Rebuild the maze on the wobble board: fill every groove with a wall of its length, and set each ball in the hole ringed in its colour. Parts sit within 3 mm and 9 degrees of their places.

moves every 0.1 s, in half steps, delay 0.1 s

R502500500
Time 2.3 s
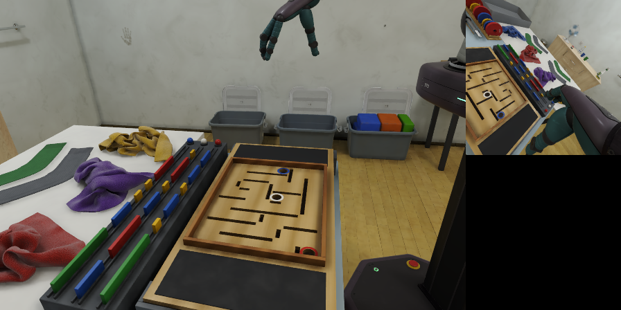C527 R534531443500600500401500490096t515488623i521606624m504606625r487607622l472604602e631430430

B502503500
B507512500
B514524500
B521535500
B527545500
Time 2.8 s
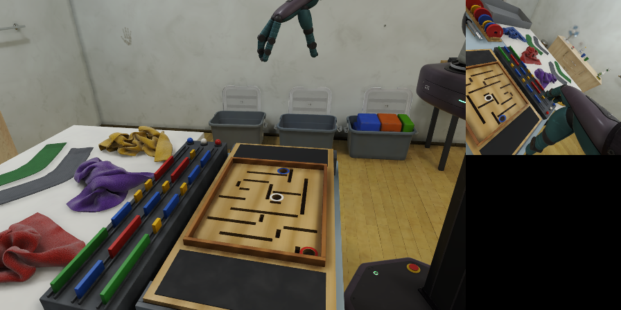C527 R531531438500600500401500490096t515488623i521606624m504606625r487607622l472604602e629430425

B531552500
B533556500
R500498500 B533556500
B532555500
B530551500
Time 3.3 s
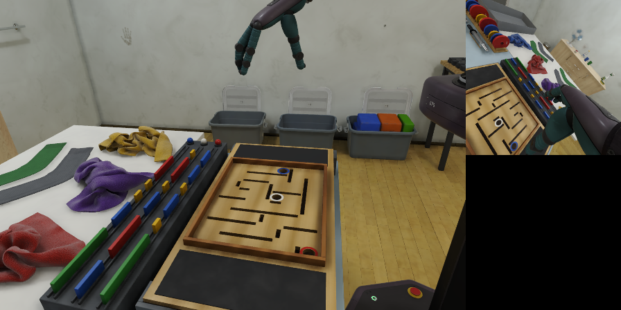C527 R517531408500600500401500490096t515488623i521606624m504606625r487607622l472604602e616430397

B526544500
B520534500
B514523500
B507512500
hold
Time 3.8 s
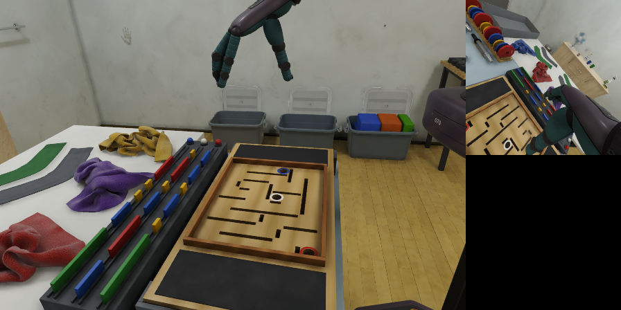C527 R508531388500600501401500490096t515488623i521606624m504606625r487607622l472604602e606430375

hold
hold
hold
hold
hold
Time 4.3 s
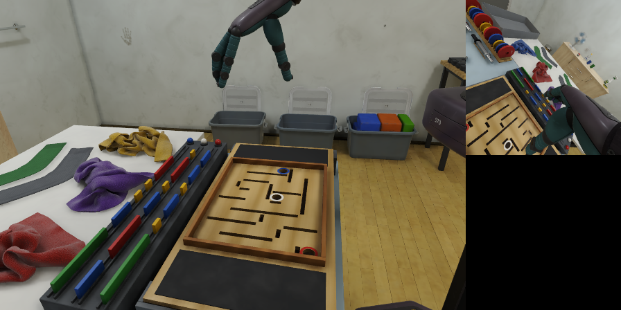C527 R508531388500600500401500490096t515488623i521606624m504606625r487607622l472604602e606430375

hold
hold
Rm500497500
Ri498500500m500480498r500487501l500497502
Ri496500500m500453483r500460494l502476507
Ri495500500m502445459r502440468l506444494
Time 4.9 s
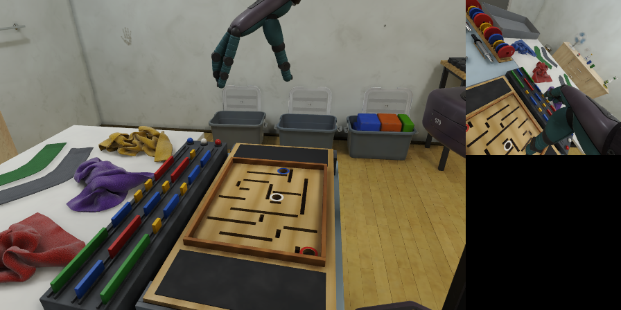C527 R508531388500600500401500490096t515488623i521606624m504599625r487603622l472604603e605430374

Rm503463455r503451451l507441464
Ri498500500m502487469r502478455l504465454
Rr501496477l501493469
Rl500501487
Rt500502501i500498501r500501497l501501495
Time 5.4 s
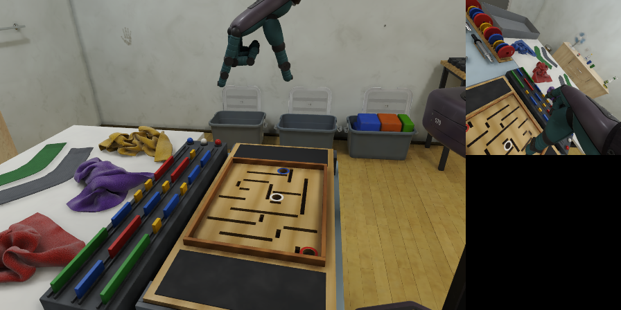C527 R508531388500600500401500490072t515488623i515605624m506544575r490540569l478538565e606430374

R497508510502504500500t500512501i500489501
R491518523504512499500i500488501r500500499
R480532540508520497500t500512501i500487500
R472544553510528497500i500488500
R469552560510530497500t500506499i500487500
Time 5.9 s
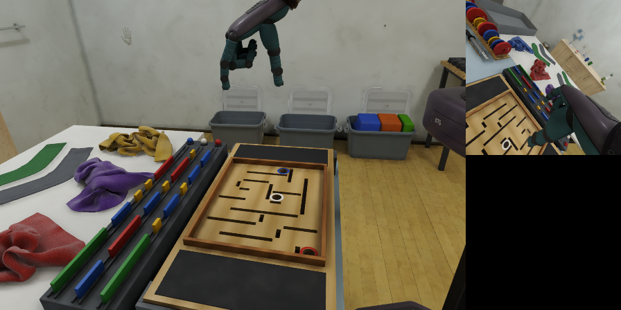C527 R507534391501600502400501495052t515501626i515592625m506544575r490540566l479539560e602430374

R467556564510530497500t500509499i500488500
R466556566508526499500t500510500i500488500
R466556566508522499500t500510500i500488500
R468556566504516501500t500511500i500490500
R468556566502512500500t500509500i500495500
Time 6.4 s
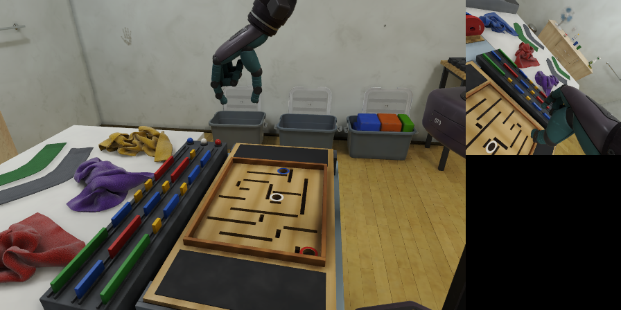C527 R499545404504600509401502515029t515513625i515571625m506544575r490540566l479539560e586434374

R470556566500508502500t500510500i500497500
R470558566497506504500t500504499i500494499
R470556566495502503500t500501500i500499500
R470558566493500505500t500506499i500495499m500500499
R470558566493498505500t501518496i502485495m500500497r500500497l500500498
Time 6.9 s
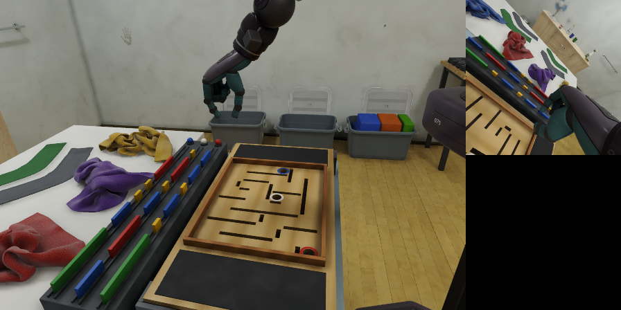C527 R492558418504600508402502522014t515524624i516563625m506544574r490540566l479539560e573440387

R470558564493498505500t500501500i500501500m500499500r500501500l500500499
R470556564493498505500t500497501i499508502m500500501r500500501
R471558562493498503500t499493502l500500501
R471560562493500503500
R471562560
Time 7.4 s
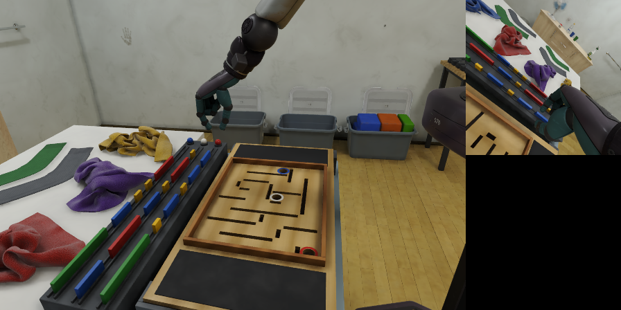C527 R486570432501600503402500520010t515529624i515564625m506544574r490540566l479539559e567451409

R471562559495502503500
R471564559498504502500
R472566557498506502500
R472568555500508502500
R477564545500508502500
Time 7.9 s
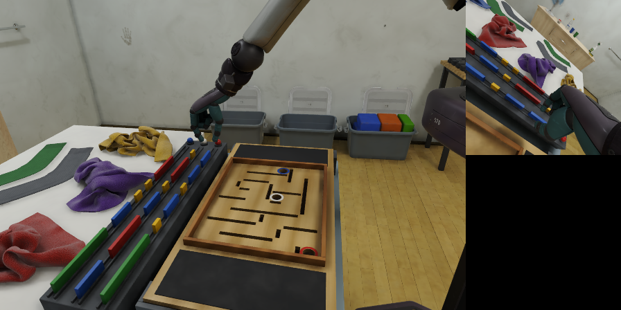C527 R479584445500600500402500522012t515528624i515565626m506544574r490540566l479539560e561465422

R485556534500508500500
R491542521500506500500
R497528510
R499516504502502500500
hold
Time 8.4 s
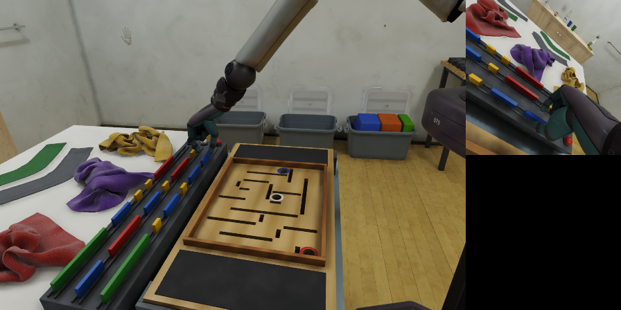C527 R475595452500600499404500527012t515528624i515565626m506544574r490540566l479539560e556476427

hold
hold
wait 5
R502496498
R504496499
hold
